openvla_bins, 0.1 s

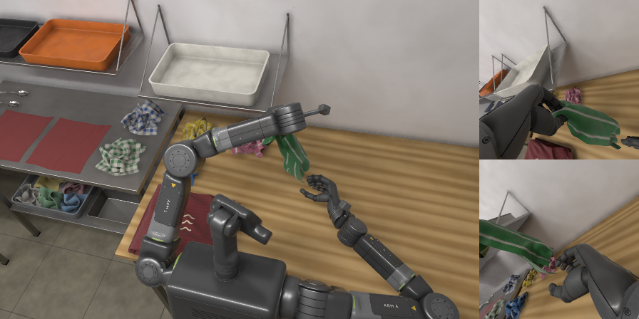R 226 87 1369, -84 -25 49, 50 -71 50, 37, tips 15 22 124, 21 73 125, 4 74 125, -13 74 122, -28 77 110. L 129 -86 1251, 7 54 84, 27 80 -54, 3, tips 14 -42 122, 20 -59 125, 5 -60 125, -13 -54 122, -28 -57 109. Base. Camera 1293, -10 -62 -78

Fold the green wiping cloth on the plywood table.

123 126 130 128 128 128 100 128 128 128 128 128 128 128 128 128 128 128 128 128 128 128 128 128 128 128 128 128 0 128 128 128 128 128 128 128 128 128 128 128 128 128 128 128 128 128 128
